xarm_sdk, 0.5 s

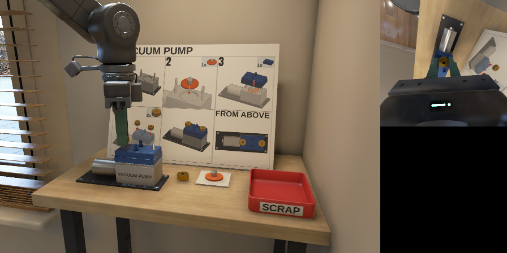R 534 -45 98, 0 0 -100, 52 86 0, 25. Camera 275 -573 273, 62 74 -26, 76 -64 0
arm.set_servo_cartesian([534.1, -45.2, 98.3, -179.9, 0.2, 148.9])
arm.set_gripper_position(190)

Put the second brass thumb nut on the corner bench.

arm.set_servo_cartesian([535.4, -48.9, 114.7, -179.8, 0.1, 141.1])
arm.set_gripper_position(2)
